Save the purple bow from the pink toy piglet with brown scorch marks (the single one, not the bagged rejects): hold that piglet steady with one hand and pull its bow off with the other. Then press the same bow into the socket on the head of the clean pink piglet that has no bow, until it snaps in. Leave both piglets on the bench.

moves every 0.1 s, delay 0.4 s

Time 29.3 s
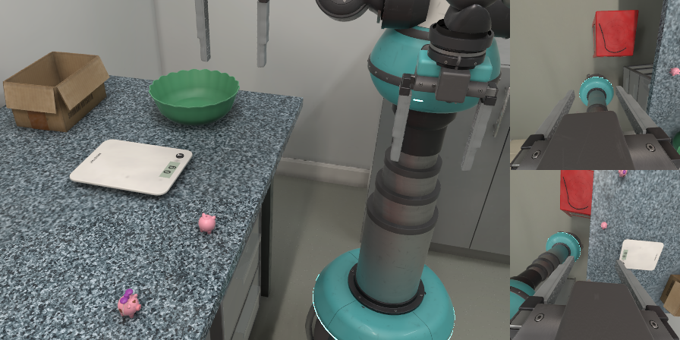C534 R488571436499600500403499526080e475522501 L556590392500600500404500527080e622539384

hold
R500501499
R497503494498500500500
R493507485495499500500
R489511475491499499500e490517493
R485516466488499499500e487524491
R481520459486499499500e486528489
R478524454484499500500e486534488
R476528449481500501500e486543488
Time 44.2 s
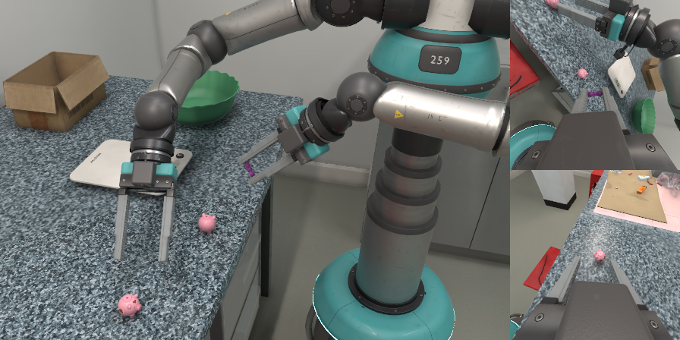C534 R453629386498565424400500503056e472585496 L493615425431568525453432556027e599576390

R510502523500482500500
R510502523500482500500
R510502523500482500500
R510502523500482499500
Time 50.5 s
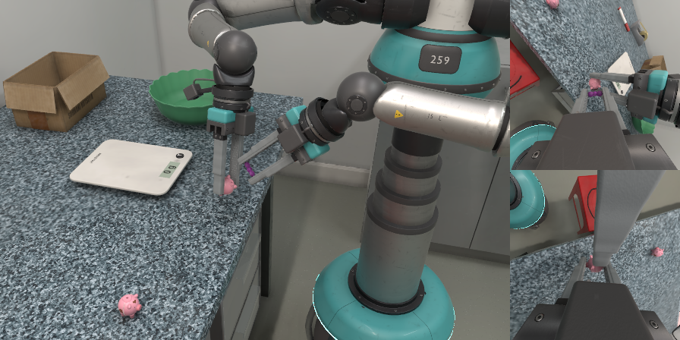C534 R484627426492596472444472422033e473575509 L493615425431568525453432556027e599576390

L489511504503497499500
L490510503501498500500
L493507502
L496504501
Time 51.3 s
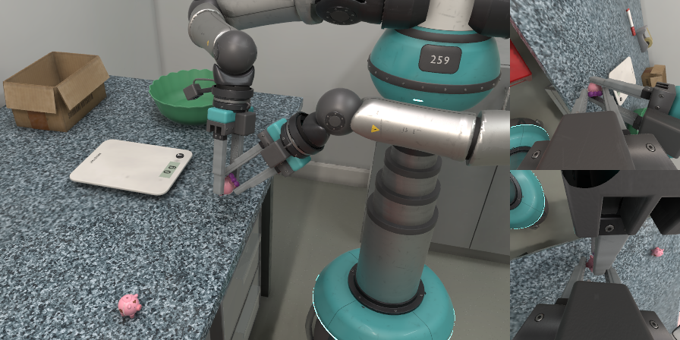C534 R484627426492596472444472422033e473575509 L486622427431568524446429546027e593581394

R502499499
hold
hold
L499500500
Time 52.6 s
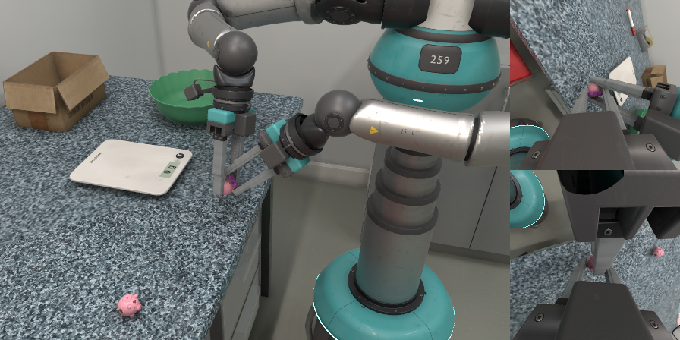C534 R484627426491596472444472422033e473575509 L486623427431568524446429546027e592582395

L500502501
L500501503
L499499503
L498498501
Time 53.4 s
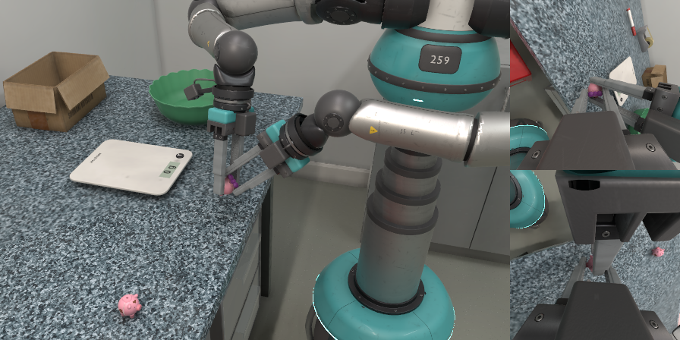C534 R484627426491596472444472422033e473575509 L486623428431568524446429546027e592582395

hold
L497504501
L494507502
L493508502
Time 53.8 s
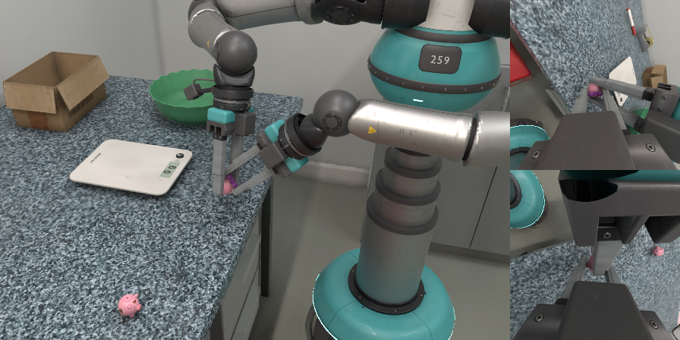C534 R483627426491596472444472422033e473575509 L485623428431568524446429546027e592582395

L494507502
L495506502
L496505502
L499502501
L502499500
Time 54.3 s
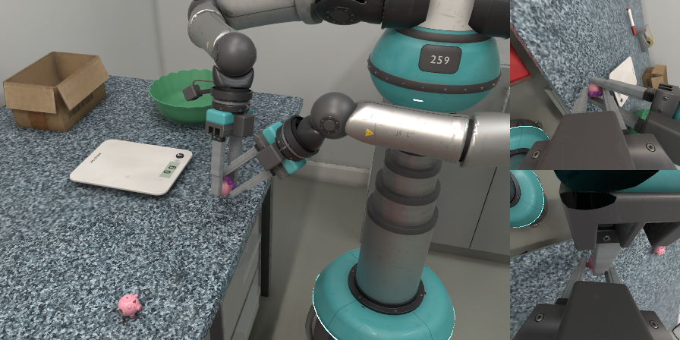C534 R482628427490596473444472422033e473575509 L484624428431568525446429546027e591582396

L502498499
L502498499
L502498499
L502498499
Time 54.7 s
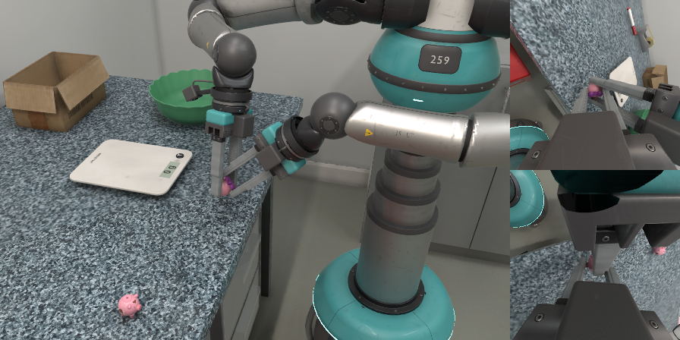C534 R483628427490596473444472422033e473575509 L485624428431568524446429546027e591583396

hold
hold
L500500500
L499501500501500500512
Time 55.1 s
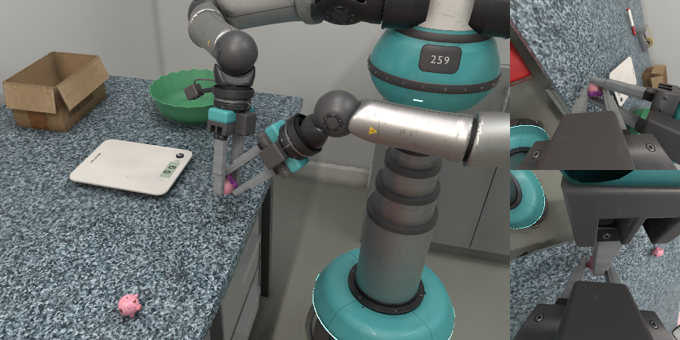C534 R484627426491596472444472422033e473575509 L486623428431568524446429546027e592582395

hold
hold
hold
L501499500
L507493498e506492494
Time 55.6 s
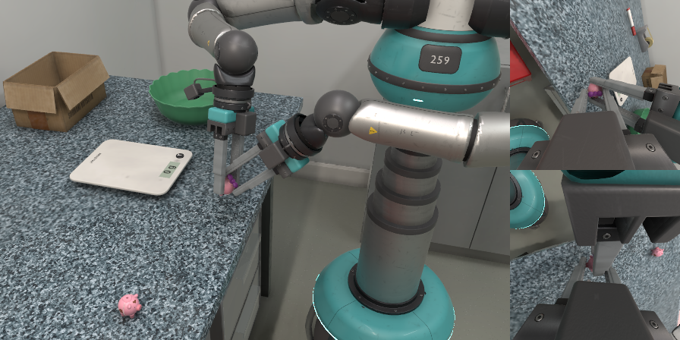C534 R484627426491596472444472422033e473575509 L485623428431568525446429546032e592582395

L514485495e512489490
L517477494
L518472493
L518466493
L518464494
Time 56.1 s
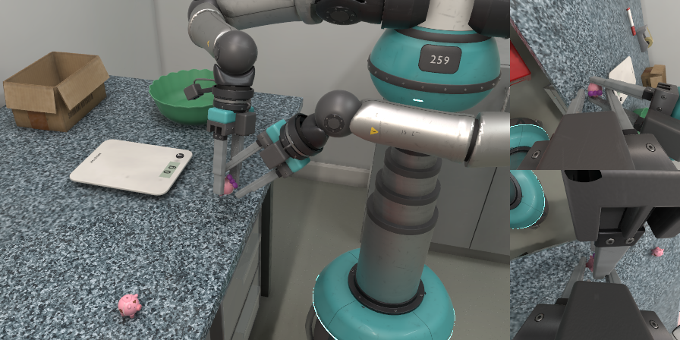C534 R484627426491596472444472422033e473575509 L487622427431568525446429545039e593581394

L515470495
L511479496
L505489498
hold
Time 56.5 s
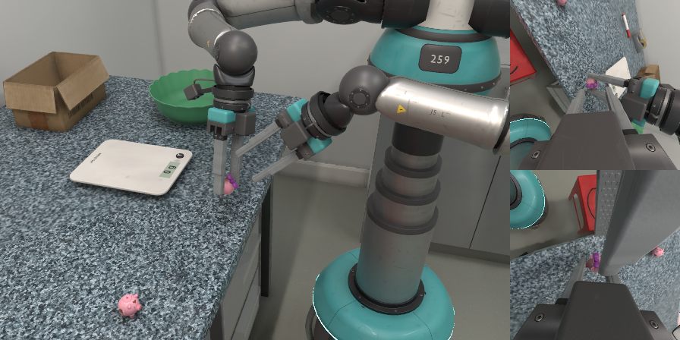C534 R484627426491596472444472422033e473574509 L494610424431568525446429545039e600575389

L500500500
hold
hold
R499502499499499496500
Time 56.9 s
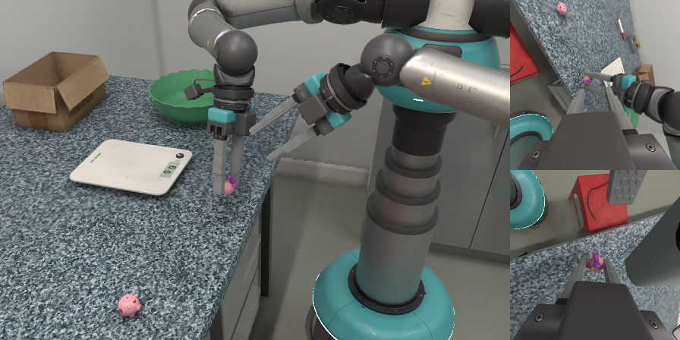C534 R484627426491596472444472422033e473574509 L499600423431568525446429545039e604570387

R497504498498498492500
R496506498497497488500
R495506497496497485500
R495506497496497483500
R495506497496497483500
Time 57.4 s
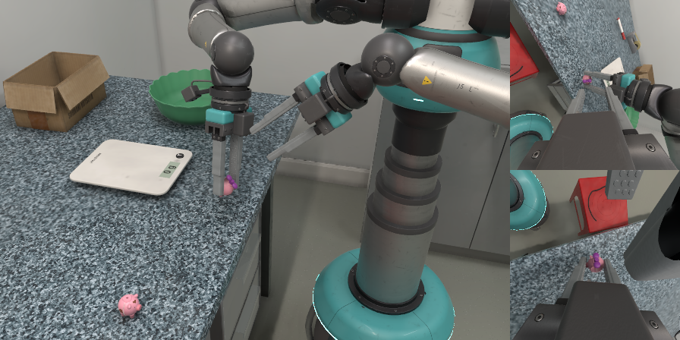C534 R483627426495596471444474421033e473575509 L499600423431568525446429545039e604570387

R495506496495497484500
R495505497495496484500
R495504497496496483500
R494504497496497483500
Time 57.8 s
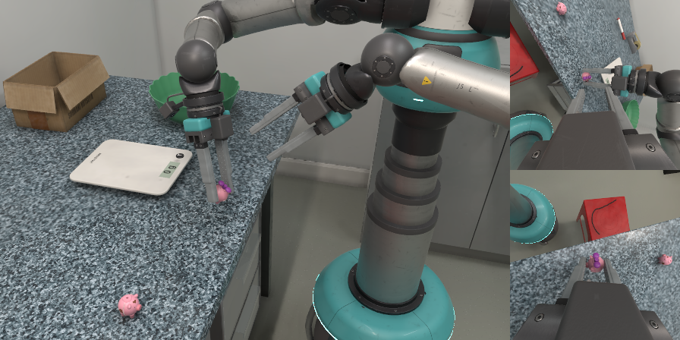C534 R481630425518592466443482420033e477579512 L499600423431568525446429545039e604570387

R494504497496497484500
R495505497496496484500
R495507497496497485500e494503484
R495511498497498488500
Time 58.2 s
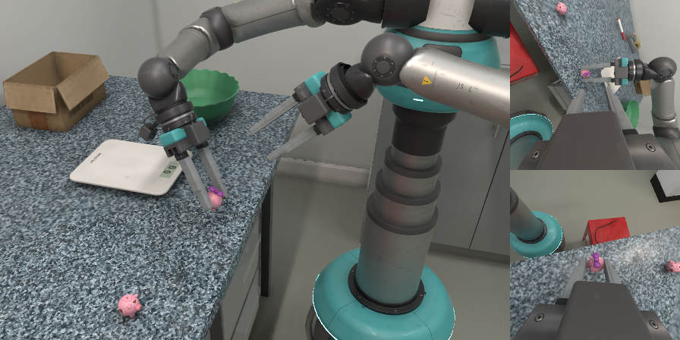C534 R479632423543582462444491418033e477582511 L499600423431568525446429545039e604570387

R497518500498498493500
R500523500
R501520500
R500513500
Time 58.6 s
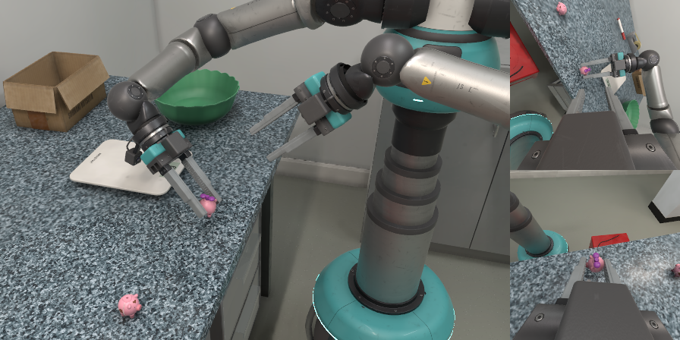C534 R477634422560569460446498416033e475584504 L499600423431568525446429545039e604570387

R499506500
R500502500500500500523
hold
hold
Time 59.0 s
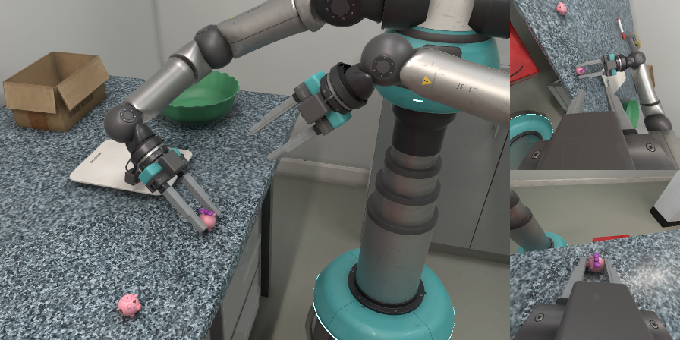C534 R476643422565564460448500415033e475588500 L499600423431568525446429545039e604570387

R500500500
hold
hold
hold
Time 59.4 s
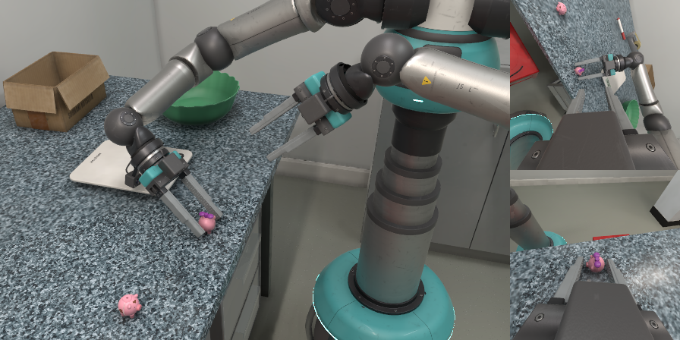C534 R476644422565564460448500415049e476589500 L499600423431568525446429545039e604570387

hold
R497490502
R493479504
R490472506
R489470506
R486466508
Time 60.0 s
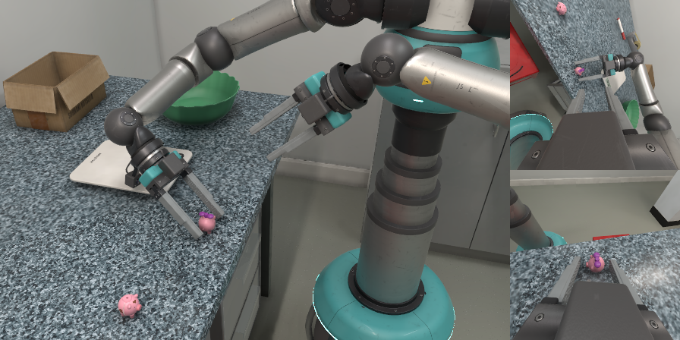C534 R476643422565564460448500415056e476589500 L499600423431568525446429545039e604570387

R484464510e494483504
R486469509e495485503
R490478506
R495489503
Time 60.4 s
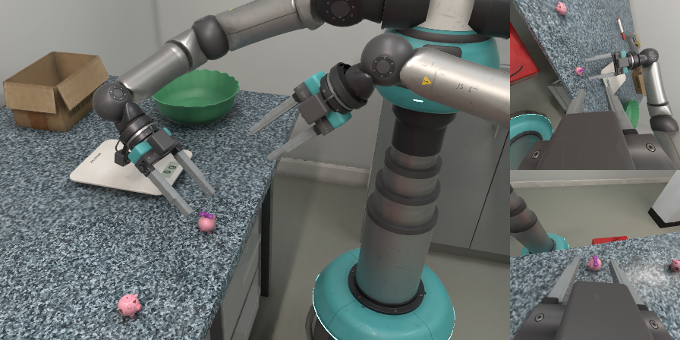C534 R472631425565564460448500415056e474584502 L499600423431568525446429545039e604570387

R498496501
hold
hold
hold
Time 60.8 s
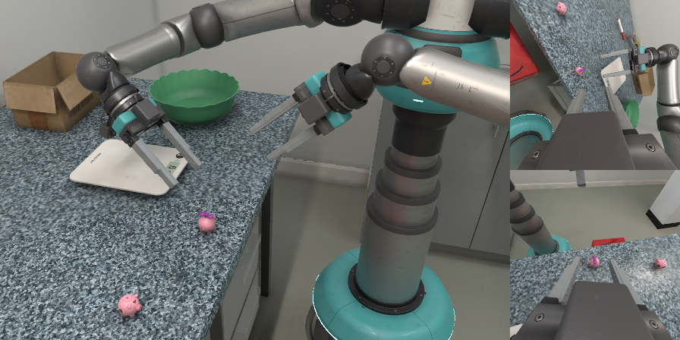C534 R466619428565565460448500415056e472578503 L499600423431568525446429545039e604571387

hold
hold
hold
hold
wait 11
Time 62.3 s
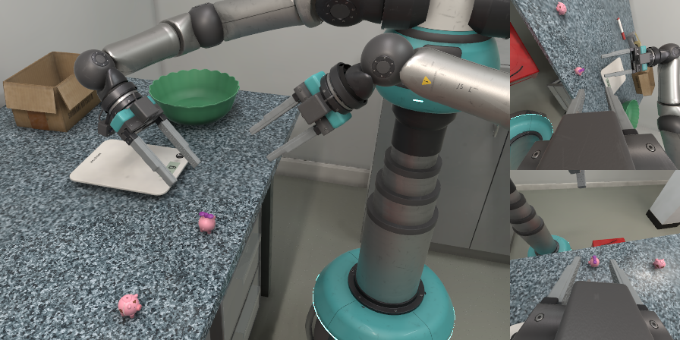C534 R466619428565564460448500415056e472578503 L499600423431568525446429545039e604570387

done
